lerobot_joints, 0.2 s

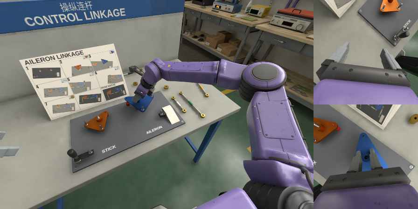R joints 113 36 63 88 98 55 -23, 625 -100 85, 32 40 -86, 78 -62 1, 26. L joints 136 88 57 107 -41 -89 173, 492 367 148, 32 -42 -85, -79 -61 0, 94. Torso joints 685. Base. Head -20 46. Camera 126 -28 543, 65 -24 -72, -34 -94 0
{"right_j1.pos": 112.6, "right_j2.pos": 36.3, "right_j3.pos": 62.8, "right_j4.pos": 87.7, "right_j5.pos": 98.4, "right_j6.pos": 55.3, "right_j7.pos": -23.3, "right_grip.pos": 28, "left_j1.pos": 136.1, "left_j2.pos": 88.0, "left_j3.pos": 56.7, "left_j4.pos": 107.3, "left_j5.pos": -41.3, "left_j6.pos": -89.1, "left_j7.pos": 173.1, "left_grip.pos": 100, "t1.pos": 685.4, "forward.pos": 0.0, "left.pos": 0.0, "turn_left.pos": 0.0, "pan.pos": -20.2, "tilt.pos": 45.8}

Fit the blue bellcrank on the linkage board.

{"right_j1.pos": 112.1, "right_j2.pos": 36.3, "right_j3.pos": 62.6, "right_j4.pos": 87.8, "right_j5.pos": 98.1, "right_j6.pos": 54.5, "right_j7.pos": -22.9, "right_grip.pos": 0, "left_j1.pos": 136.2, "left_j2.pos": 88.0, "left_j3.pos": 56.7, "left_j4.pos": 107.4, "left_j5.pos": -41.3, "left_j6.pos": -89.1, "left_j7.pos": 173.1, "left_grip.pos": 100, "t1.pos": 685.4, "forward.pos": 0.0, "left.pos": 0.0, "turn_left.pos": 0.0, "pan.pos": -20.1, "tilt.pos": 45.8}
